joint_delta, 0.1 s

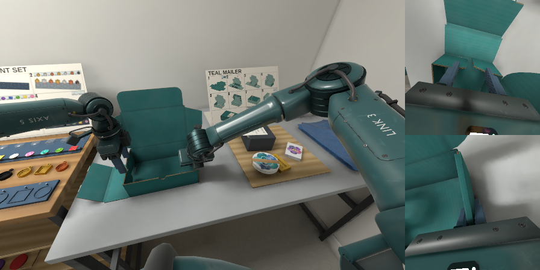R joints 103 23 -123 107 -118 58 -85, 504 -74 24, 48 2 -88, 3 -100 -1, 10. L joints 102 34 -109 90 -80 77 -37, 507 162 84, 2 -2 -100, 100 1 2, 59. Torso joints 319. Base. Camera 110 -19 461, 78 -18 -60, -22 -97 0

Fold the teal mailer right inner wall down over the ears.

R480504486487485481495498 L491493495489500500494501 T498
